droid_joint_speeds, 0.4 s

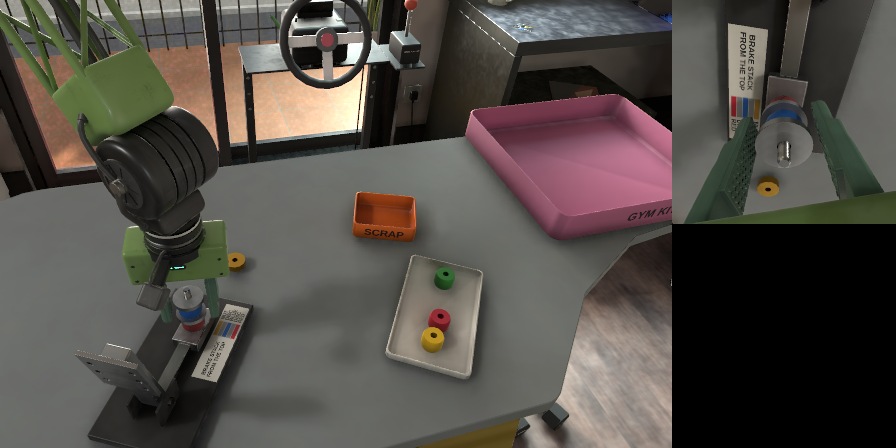R joints 4 52 90 0 38 -132, 948 -65 56, 0 0 -100, -79 -62 0, 48. Torso joints 723. Base. Camera 1290 -365 613, -31 67 -67, 88 47 5

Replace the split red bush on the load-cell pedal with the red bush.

[0.00, 0.00, 0.00, 0.00, 0.00, 0.00, 0.91, 0.000, 0.000, 0.000, 0.000]
